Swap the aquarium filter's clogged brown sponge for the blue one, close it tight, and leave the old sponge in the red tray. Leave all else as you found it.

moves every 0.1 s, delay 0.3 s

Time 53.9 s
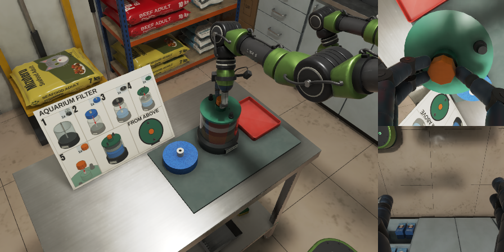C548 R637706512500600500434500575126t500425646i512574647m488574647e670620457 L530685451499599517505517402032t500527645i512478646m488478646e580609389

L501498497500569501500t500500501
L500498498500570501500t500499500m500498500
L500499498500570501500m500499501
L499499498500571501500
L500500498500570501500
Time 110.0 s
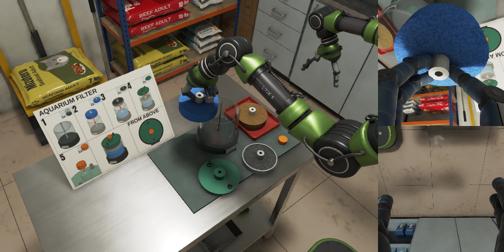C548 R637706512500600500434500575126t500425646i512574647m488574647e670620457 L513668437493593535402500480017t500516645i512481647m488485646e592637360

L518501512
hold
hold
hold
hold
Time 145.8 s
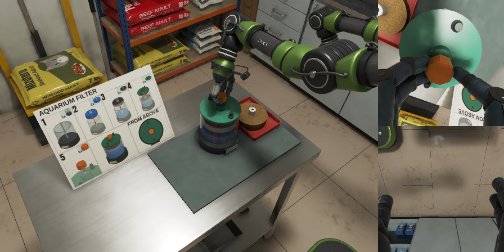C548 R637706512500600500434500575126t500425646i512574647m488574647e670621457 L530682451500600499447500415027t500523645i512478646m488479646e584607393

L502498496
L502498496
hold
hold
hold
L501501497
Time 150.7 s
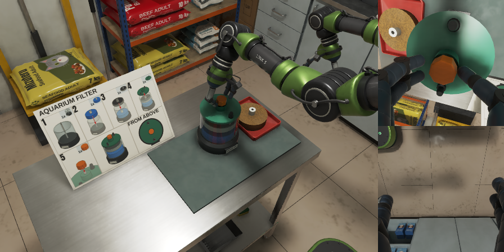C548 R637706512500600500434500575126t500425646i512574647m488574647e670621457 L531685451513598514432519429043t500531645i512471647m488471646e585618384

L501498496499422499500
L501498496499421499500t500499500
L501498496499421499500
L502498497499422499500
L502498497500422499500
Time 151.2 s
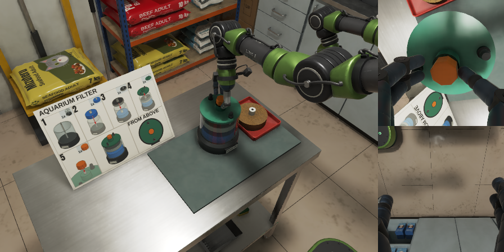C548 R637706513500600500434500575126t500425646i512574647m488574647e670621457 L530685451494598518530519407044t500531645i512471647m488471646e579608389

L502498498500422499500
L503499497500422499500
L502498498501422499500
L502499498501421499500
L502499498501421499500
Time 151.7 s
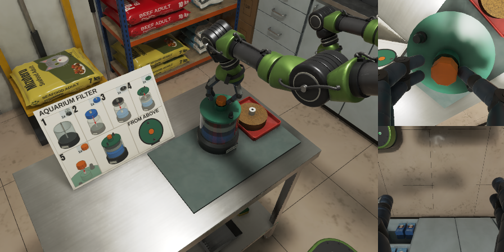C548 R637706512500600500434500575126t500425646i512574647m488574647e670621457 L530685451482598503597519482043t500531646i512471647m488471646e577611385

L502499498501422499500
L502499499501422500500
L501499499501422500500
L501499500501426500500
L501499501502446501500
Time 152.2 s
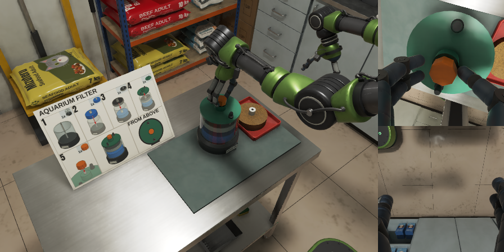C548 R637706512500600500434500575126t500425646i512574647m488574647e670621457 L530684450489598485561519577043t500531646i512471647m488471646e581621378

L501499501502469501500
hold
hold
hold
hold
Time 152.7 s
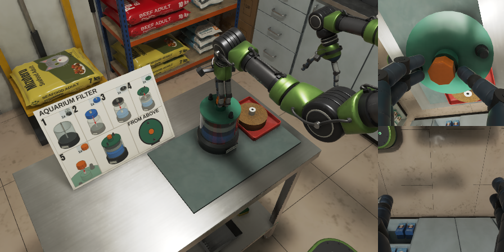C548 R637706512500600500434500575126t500425646i512574647m488574647e670620457 L530684451504598483480518596043t500531646i512471647m488471646e586626375

L501499498500501500500t500496500i500505500m500504500
L501499498500502500500t500488500i500513500m500511500
L501499498500503500500t500488500i500513500m500511500
L501499499500505500500t500495500i500506499m500510500
L501499498500513500500t500496499m500501500
L502499498500523500500t500491496i500506497m500504498
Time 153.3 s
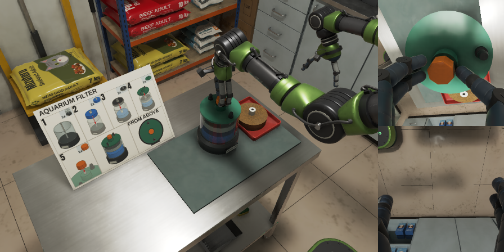C548 R637706512500600500434500575126t500425646i512574647m488574647e670620457 L530684451504599483477517596034t500526646i512475647m488475646e586627375

L502500498500539500500t500486495i500510497m500508497
L502499498500554500500t500484495i500510497m500509497
L502499498500565499500t500485495
L502499497500570499500
L501499497500571499500
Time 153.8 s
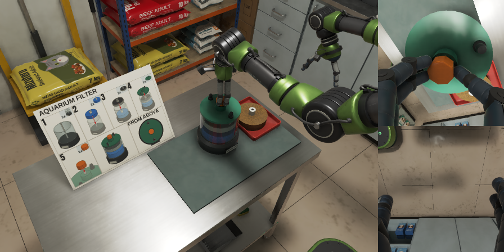C548 R637706513500600500434500575126t500425646i512574647m488574647e670621457 L530684451500598483499517598028t500524646i512480647m488479647e585626375

L501499497500571499500
L501499496500572499500
L500499496500572499500
L500499496500572499500
L499498497500572499500
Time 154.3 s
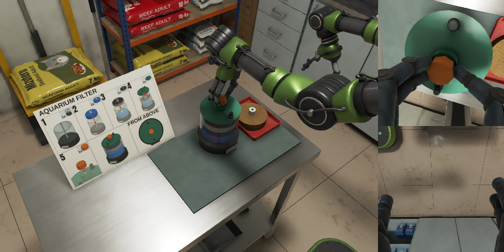C548 R637706513500600500434500575126t500425646i512574647m488574647e670621457 L531685451485598489578518560028t500524645i512480647m488479646e580620379

L499498497499572499500
L498498497499572499500
L498499497499571500500
L498499497499571500500
L498499497500572500500
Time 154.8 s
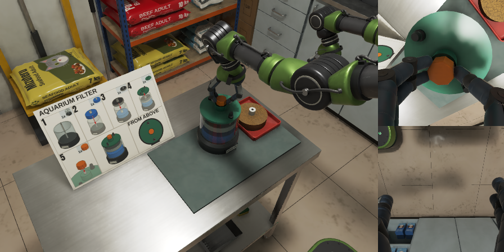C548 R637706512500600500434500575126t500425646i512574647m488574647e670620457 L531685451483598506593518469028t500524645i512480647m488479646e577610386

L498499497500572501500
L498499498500572501500
L498499499500572501500
L498499499500572501500
L499499499500572502500
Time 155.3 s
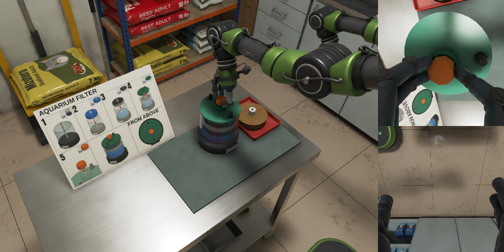C548 R637706512500600500434500575126t500425646i512574647m488574647e670620457 L531685451496598518527518405028t500524645i512480647m488479646e578608389

L499499500500572502500
L499498501500572502500
L499498501501573502500
L500499501501573501500
L500499501501572501500
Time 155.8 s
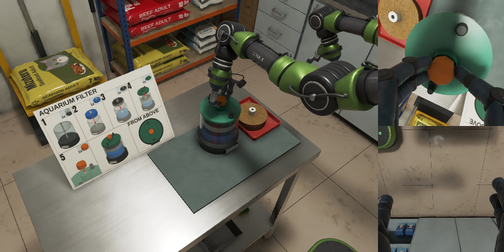C548 R637706512500600500434500575126t500425646i512574647m488574647e670620457 L530685450513598513436519425028t500524645i512480647m488479646e584617385

L501499501501572501500
L501499501502572501500
L502499500502568501500
L501499500502550501500
L501499500502529501500
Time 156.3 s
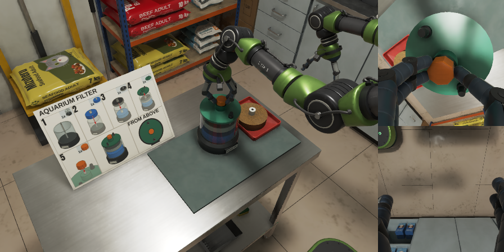C548 R637706512500600500434500575126t500425646i512574647m488574647e670620457 L530685450519598497403519512028t500524645i512480647m488479646e587624379

hold
hold
hold
hold
L501498499500499500500t500490497i500507498m500507498
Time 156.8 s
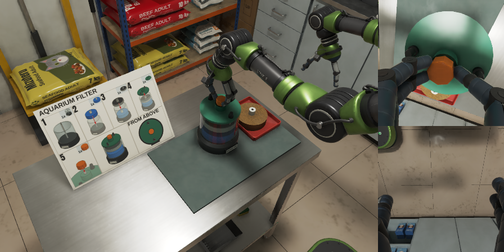C548 R637706512500600500434500575126t500425646i512574647m488574647e670621457 L530685451513598488428518567027t500524645i512480647m488479646e588627375

L502498499500497500500t500497499i500503499m500503499
L501498499500492500500t500501500i500499500m500499500
L501499499500483500500t500502500i500498500m500498500
L501499498500464500500t500503500i500497500m500497500
L501499498500446500500t500504500i500496500m500496500
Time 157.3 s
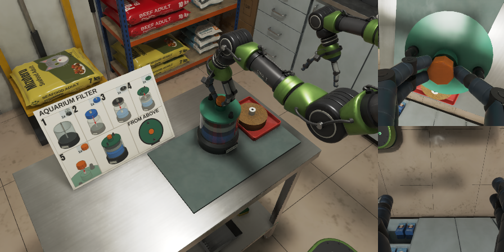C548 R637706512500600500434500575126t500425646i512574647m488574647e670620457 L530685451513598488428517567029t500525645i512480647m488478646e588627375

L500499498500432500500t500506500i500492500m500494500
L500499498500426501500t500503500i500494500
L499499498499423501500t500501500
L499499499499423501500
L499499498499422501500
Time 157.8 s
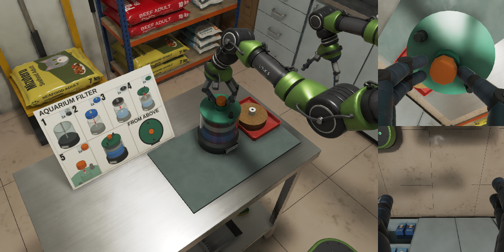C548 R637706512500600500434500575126t500425646i512574647m488574647e670620457 L531685450519598498403519514041t500531645i512473647m488473647e588626377

L500498498499422501500
L500498497499422501500
L500498497499423501500
L501498497499423500500
L501498497499423500500
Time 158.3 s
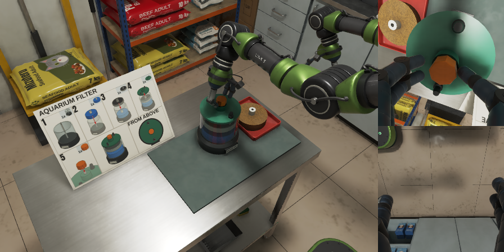C548 R637706513500600500434500575126t500425646i512574647m488574647e670620457 L531685451511598515441519421043t500531645i512471647m488471647e585618384

L501498496499423499500
L501498496499422499500t500499500
L501498496499422499500
L502498497499422499500
L502498497500423499500
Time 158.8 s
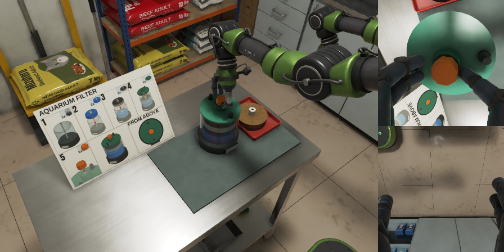C548 R637706512500600500434500575126t500425646i512574647m488574647e670621457 L530685451492598517540519410044t500531645i512471647m488471647e579608389

L502498497500422499500
L503499497500422499500
L502498498501422499500
L502499498501423499500
L502499498501423499500
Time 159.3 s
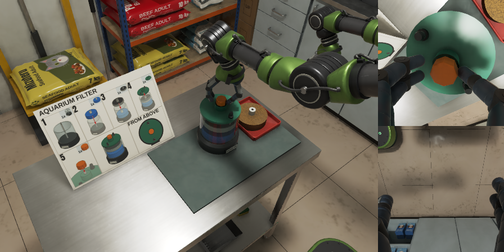C548 R637706512500600500434500575126t500425646i512574647m488574647e670621457 L530685451481598501598519492043t500531645i512471647m488471647e577610386

L502499499501423499500
L502499499501422500500
L502499499501422500500
L501499500501426500500
L501499500502447500500
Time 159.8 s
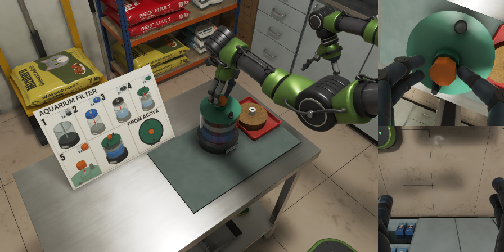C548 R637706512500600500434500575126t500425646i512574647m488574647e670621457 L530685450490598484555518582043t500531645i512471647m488471647e581621378

L501499501502470501500
L501499500501487501500
hold
hold
hold
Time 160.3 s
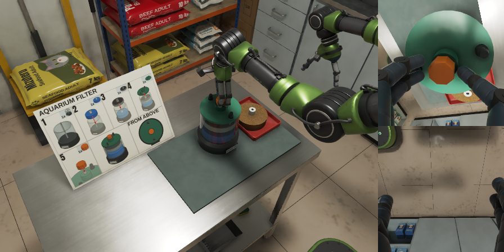C548 R637706512500600500434500575126t500425646i512574647m488574647e670620457 L530685451504598483482517597043t500531645i512471647m488471647e586626375

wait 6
L501500499500501500500t500492500i500509500m500508500
L501500499500502500500t500488500i500513500m500512500
L501499499500504500500t500488500i500513500m500512500
L501499499500506500500t500499499i500500499m500500499
L501499498500513500500t500495497i500503497m500502498
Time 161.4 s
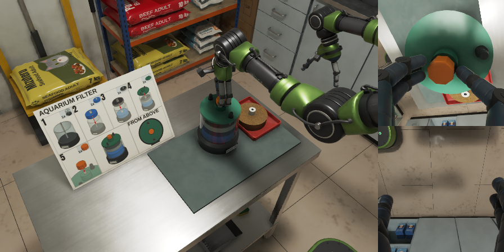C548 R637706512500600500434500575126t500425646i512574647m488574647e670620457 L530685451504598483479518596035t500526646i512475647m488474647e586626375

L501500498500523500500t500490495i500507496m500506497
L501499498500539500500t500488496i500508497m500507498
L502498498500553500500t500487496i500509498m500508498
L502498498500564500500
L501498498501569499500
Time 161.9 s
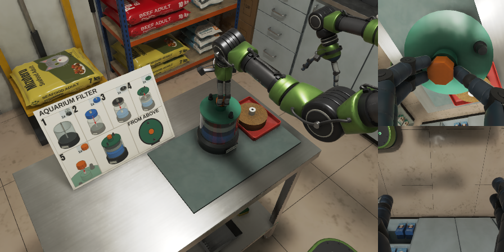C548 R637706513500600500434500575126t500425646i512574647m488574647e670620457 L530685451500598482497518598028t500523645i512479646m488478646e585626375

L501498498501571499500
L500498497500571499500
L500498497500571499500
L500498497500571499500
L500498497500571499500
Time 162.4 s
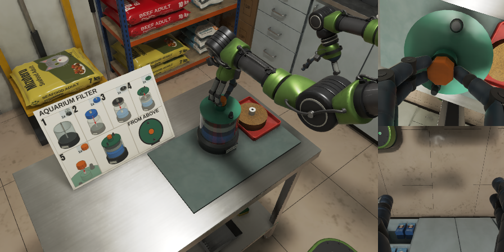C548 R637706513500600500434500575126t500425646i512574647m488574647e670621457 L531685451486598488573518566027t500523645i512480646m488479646e581621378

L499498498500571499500
L499498498499571499500
L499498498499571500500
L499498497499572500500
L499498497499572500500
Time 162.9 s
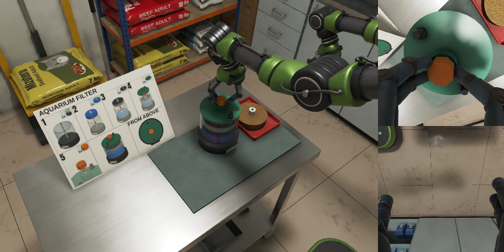C548 R637706512500600500434500575126t500425646i512574647m488574647e670620457 L531685451483598505596518477027t500524645i512480646m488479646e577612385

L498498498499572500500
L499498498500571501500
L499498499500571501500
L499499499500572501500
L499499499500572501500
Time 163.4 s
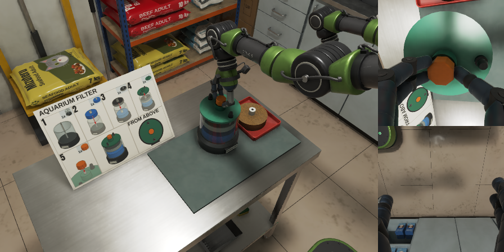C548 R637706512500600500434500575126t500425646i512574647m488574647e670620457 L530685451495598517534518408027t500524645i512480646m488479646e577606390

L499498500500572502500
L499498501500572502500
L499498501501572502500
L500498501501572501500
L500498501501572501500
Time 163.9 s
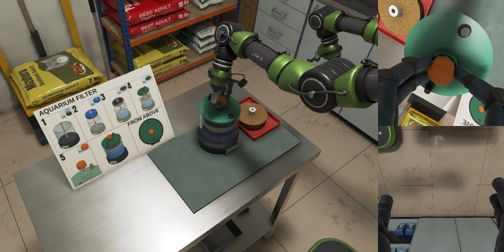C548 R637706512500600500434500575126t500425646i512574647m488574647e670620457 L530685450512598514443518420027t500524645i512480646m488479646e583614386

L501498501501571501500
L501498501502571501500
L501498501502571501500
L502499501502568501500
L501498501502550501500
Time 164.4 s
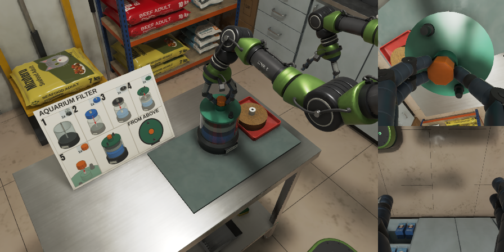C548 R637706512500600500434500575126t500425646i512574647m488574647e670620457 L530685450519598498402519503027t500524645i512480646m488479646e587623380

L501498500502529501500
hold
hold
hold
hold
